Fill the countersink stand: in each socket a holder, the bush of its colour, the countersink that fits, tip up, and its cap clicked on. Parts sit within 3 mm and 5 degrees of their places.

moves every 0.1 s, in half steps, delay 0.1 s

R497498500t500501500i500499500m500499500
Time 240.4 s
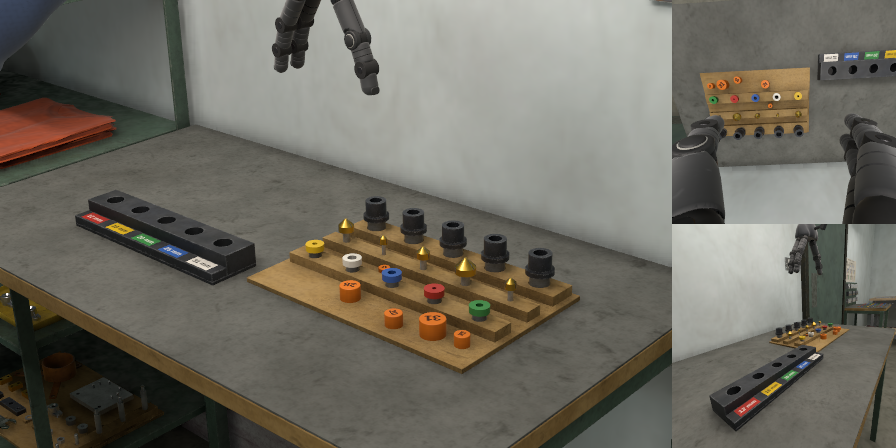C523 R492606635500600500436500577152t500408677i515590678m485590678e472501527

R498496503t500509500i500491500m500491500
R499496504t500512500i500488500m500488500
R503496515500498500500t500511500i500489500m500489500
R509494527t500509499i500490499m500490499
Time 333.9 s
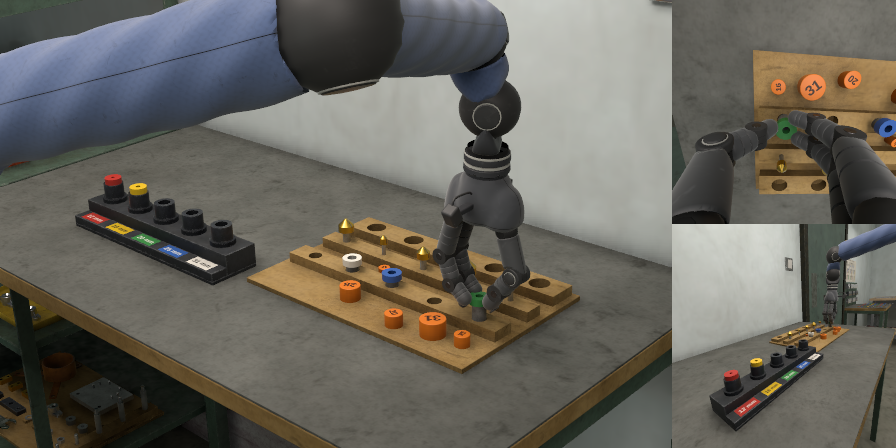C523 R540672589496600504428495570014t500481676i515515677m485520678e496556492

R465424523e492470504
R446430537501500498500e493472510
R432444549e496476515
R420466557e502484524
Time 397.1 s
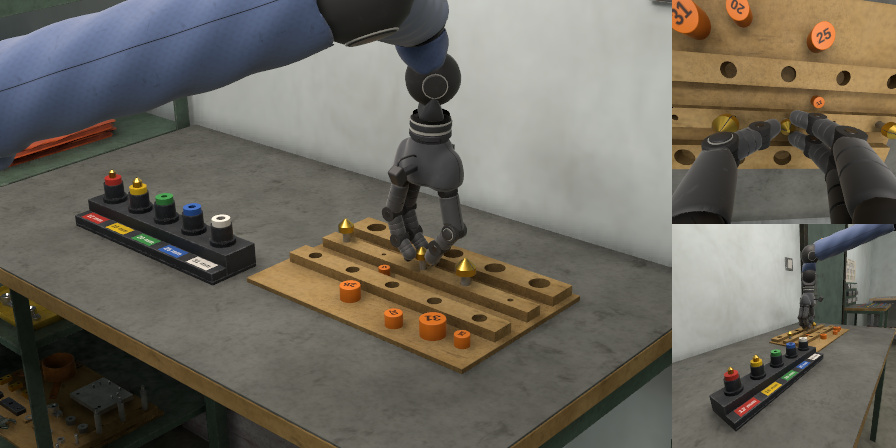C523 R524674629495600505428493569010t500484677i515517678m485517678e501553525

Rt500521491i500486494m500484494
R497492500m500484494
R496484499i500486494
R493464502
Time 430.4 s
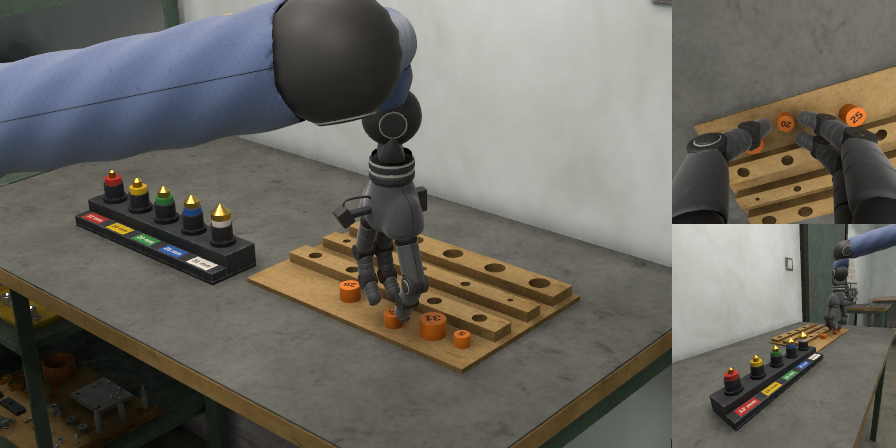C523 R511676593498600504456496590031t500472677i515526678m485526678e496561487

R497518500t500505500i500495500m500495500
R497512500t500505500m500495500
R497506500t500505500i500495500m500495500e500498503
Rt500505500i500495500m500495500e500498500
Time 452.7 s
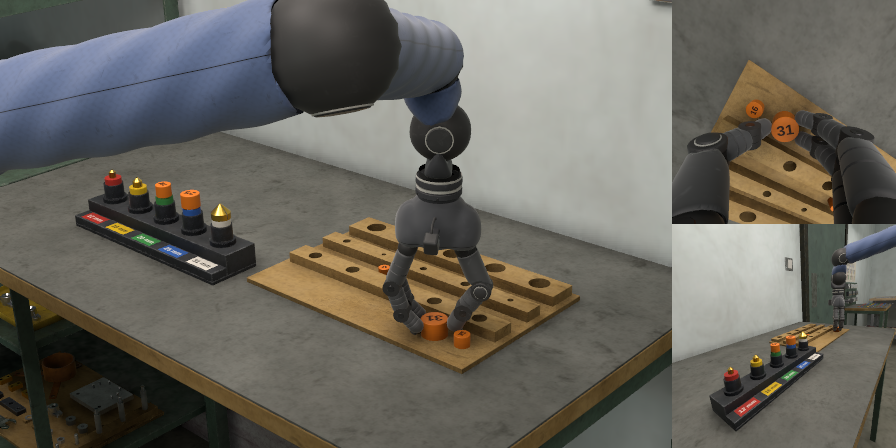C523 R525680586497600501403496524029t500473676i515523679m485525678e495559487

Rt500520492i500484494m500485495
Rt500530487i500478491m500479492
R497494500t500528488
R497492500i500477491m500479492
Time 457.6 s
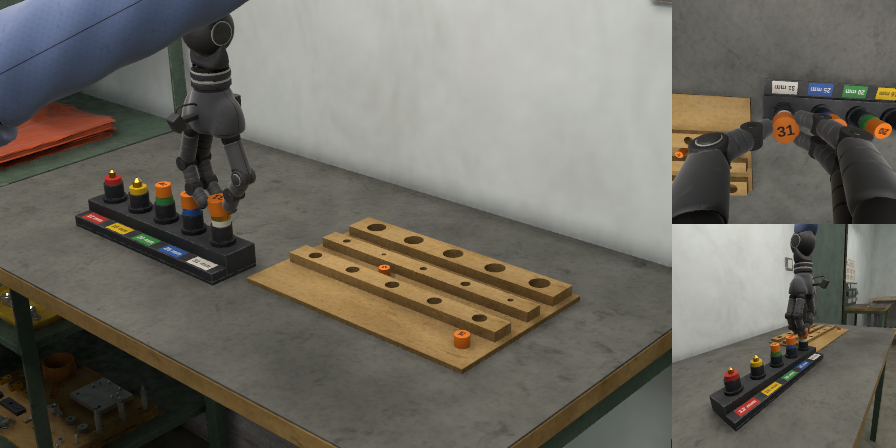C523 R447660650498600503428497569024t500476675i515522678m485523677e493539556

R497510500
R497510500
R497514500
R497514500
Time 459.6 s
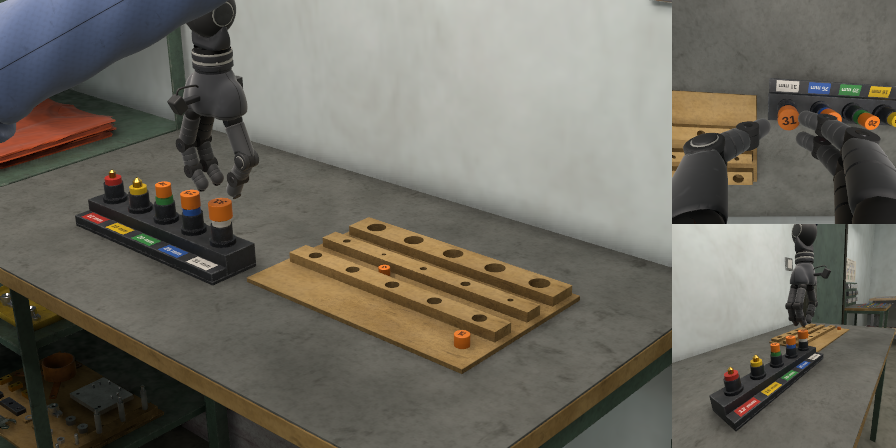C523 R449652649498600503428496569035t500470676i515528677m485528677e492534551

R510498490m500501500
R505498494
hold
hold
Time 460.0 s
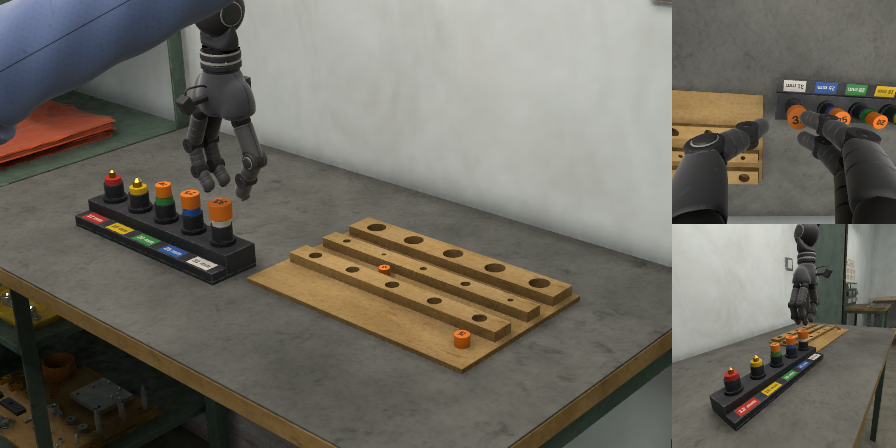C523 R452652646498600503428496569038t500469676i515530678m485530678e493534548

hold
hold
Rt500496501i500503501m500503501
Rt500482505i500517504m500518504
Rt500465506i500536505m500539505
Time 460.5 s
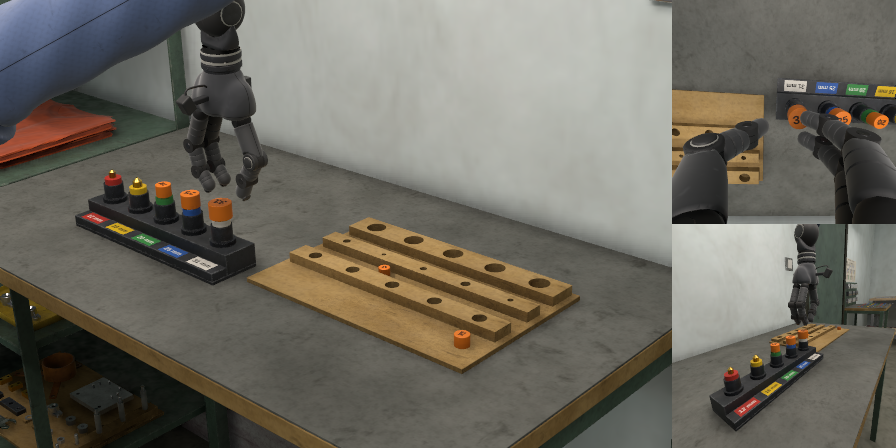C523 R452652646498600503428496569042t500467677i515532679m485531678e493534548

Rt500451501i500552500m500547501
Rt500458497i500540497m500544496
Rt500475495i500528494
Rt500485495
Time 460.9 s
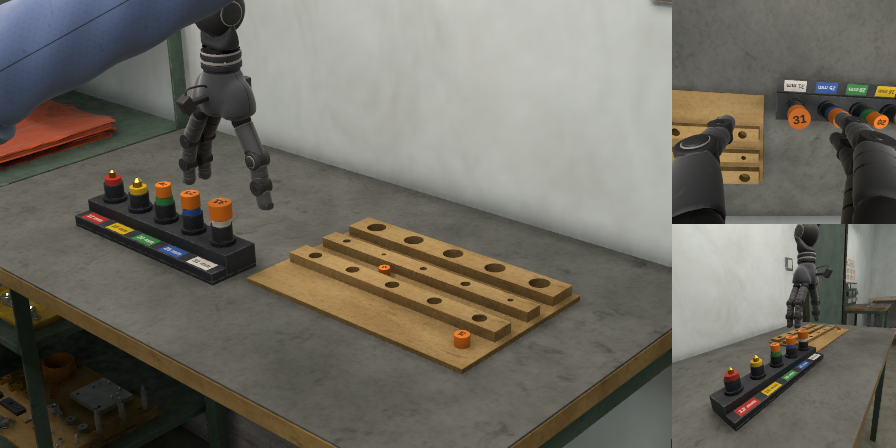C523 R452652646498600503428496569143t500417680i515582681m485582681e493534548

hold
Rt500495498
Rt500508500i500492500m500493500
R500496497t500513500i500488500m500489499
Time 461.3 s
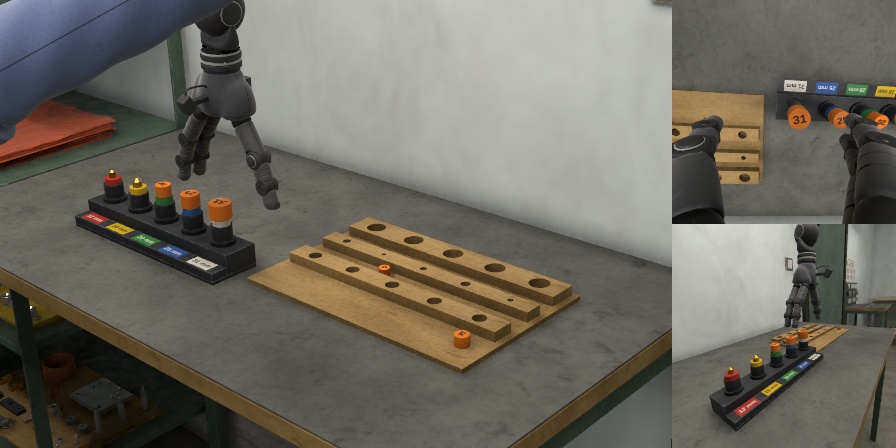C523 R452652646498600503428496569152t500407676i515590678m485590678e493534548

R507496490t500513500i500488500m500489499
R519494482t500510499i500489499m500490499
R533494470498500499500t500507500i500489500m500488500
R549494457t500506500i500489500m500488500e507504442
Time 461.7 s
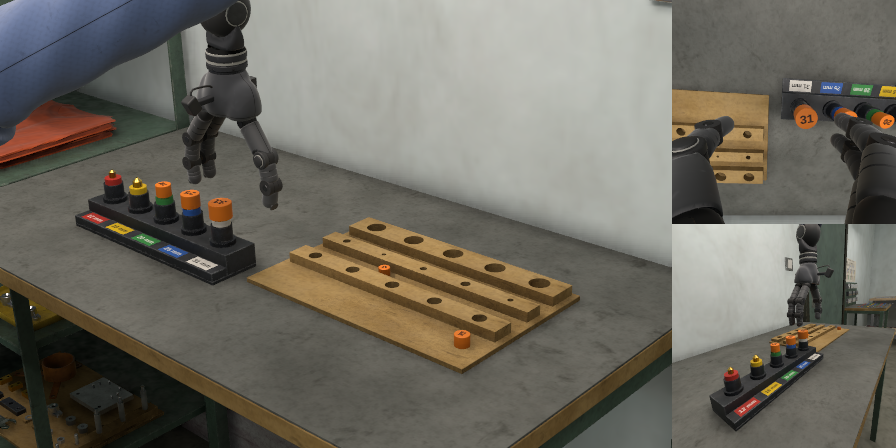C523 R455651644498600503428497569129t500423676i515574678m485575678e493535545

R561496446t500506500i500488500m500488500e508508428
R573496438t500507500i500488500m500488500e507514415
R577498433t500507500i500488500m500488500e506516414
R578498431t500508500i500488500m500488500
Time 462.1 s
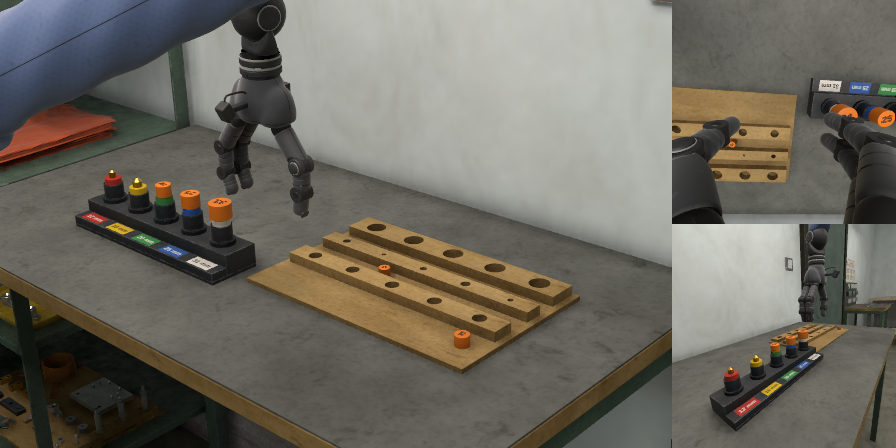C523 R469651632498600502428497569107t500431677i515560678m485560678e494536530

R580496433498500496500t500509500i500488500m500488500
R580496433t500509500i500488495m500488495
R580496433t500509500i500488490m500488490e496516426
R581498431497502498500t500509500i500487483m500487483e494514430
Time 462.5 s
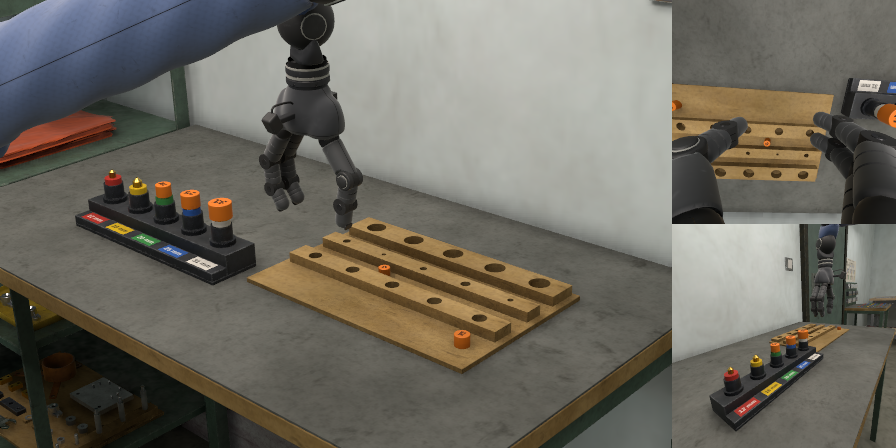C523 R487651617498600502428497569082t500441677i515545676m485545676e495540512

R581498431t500509500i500489487m500489487e493516434
R581496431t500511494i500497493m500496493
R578496431t500512489i500498497m500498497
R580500433498500496500t500512485m500499499e493522447
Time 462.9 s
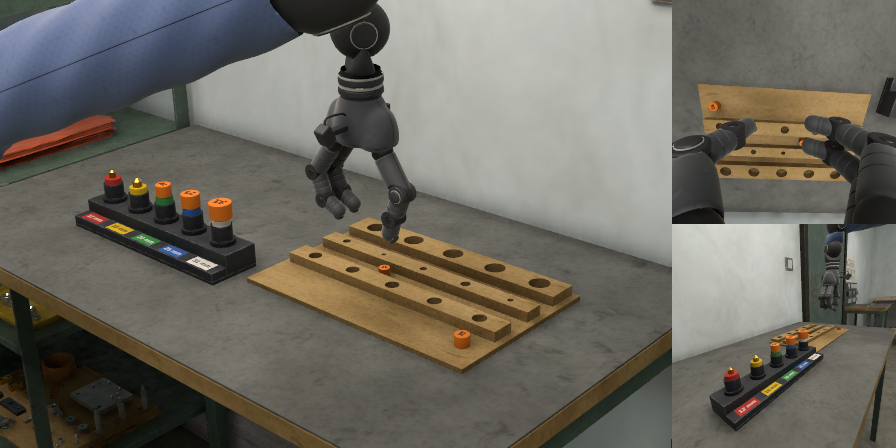C523 R504651602498600501428498569058t500453674i515534661m485533661e493544497

R580506433t500511489i500500499m500500499e493520454
R577516433t500507498i500495498m500495498e495524458
R574532436t500497503i500499500m500499500e498532463
R568546441t500500498e502536471
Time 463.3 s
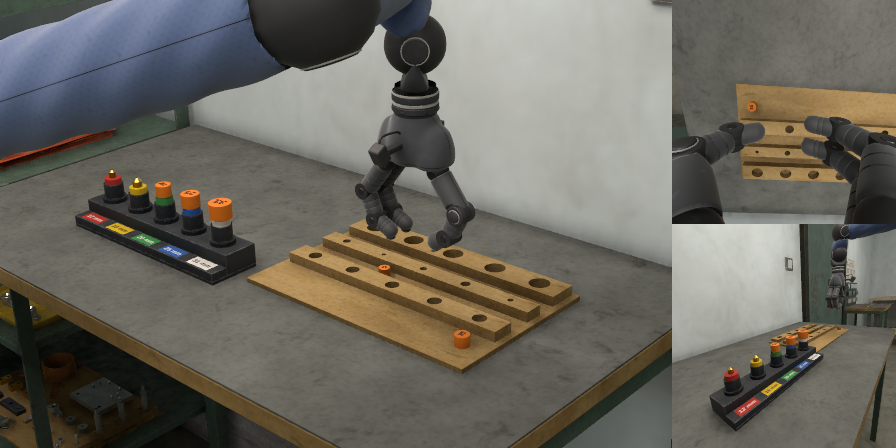C523 R521654588499600501428499569043t500466663i515531659m485531659e492548486

R554556453498500496500t500501497i500499500m500499500
R538560466t500509494i500494498m500494498
R523560480t500501498i500499500m500499500
R510558490t500500498i500502501m500503501
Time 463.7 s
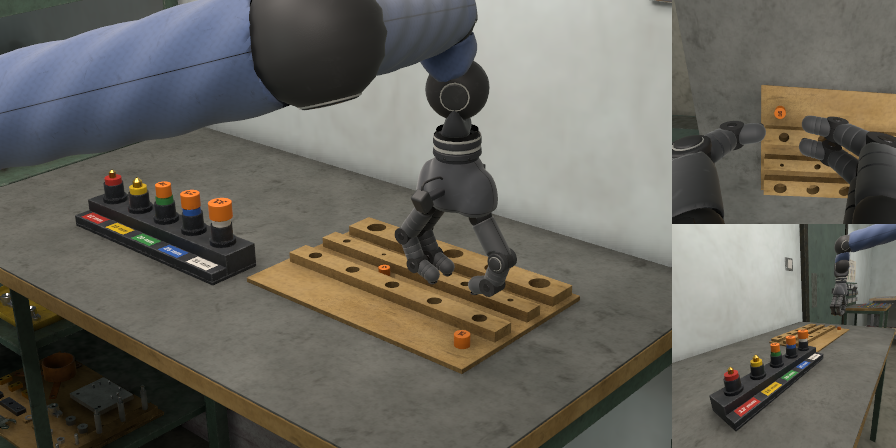C523 R533666578500600500428500569037t500468660i515528659m485528659e492555481

R502552497e508520506
R498540499
R496526502m500501500
R497514500i500501500
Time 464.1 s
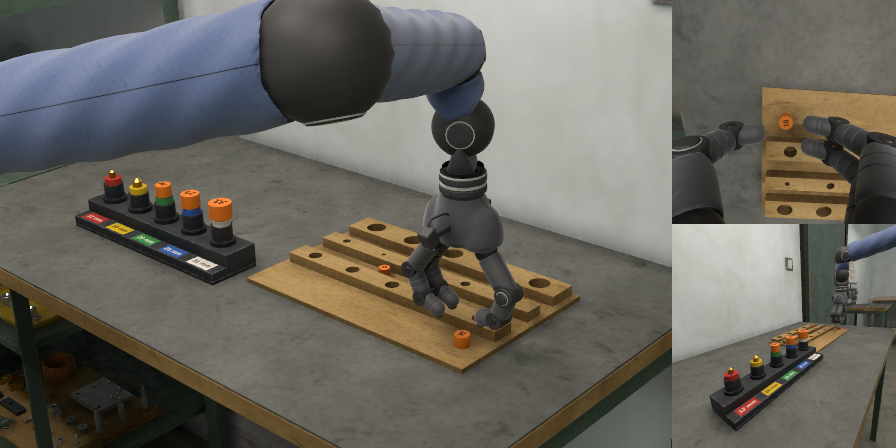C523 R534677578500600500428500569043t500467658i515531660m485532660e493559482

R497502500
hold
R496496502
hold
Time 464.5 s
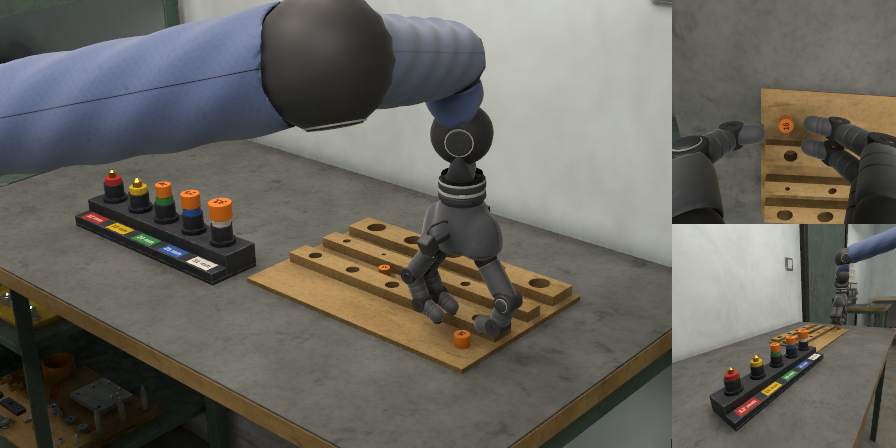C523 R534679577500600500428500569043t500467658i515532660m485532660e494560482

hold
hold
R497504500t500506500i500495500m500495500
R497512500
R497520500i500495500m500495500
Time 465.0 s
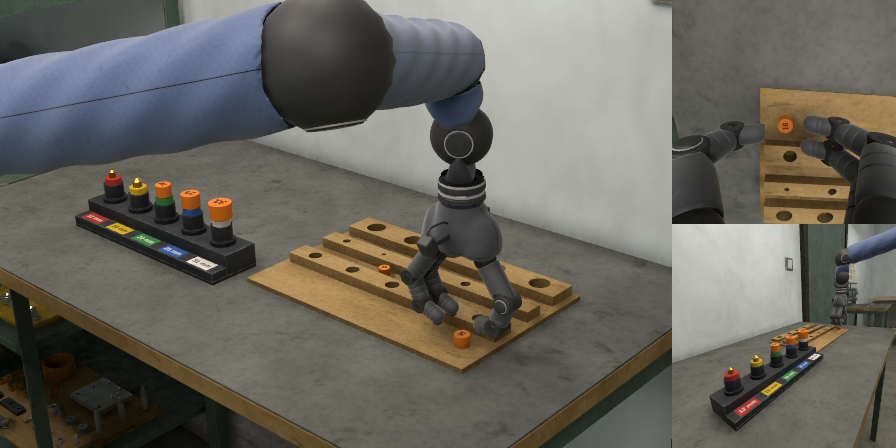C523 R534680578500600500428500569038t500469658i515530660m485530660e494561482

R497522500t500503500i500495500m500495500
R496520499i500495500m500495500
R497512500t500502500i500495500m500495500
R497506500t500503500i500495500m500495500
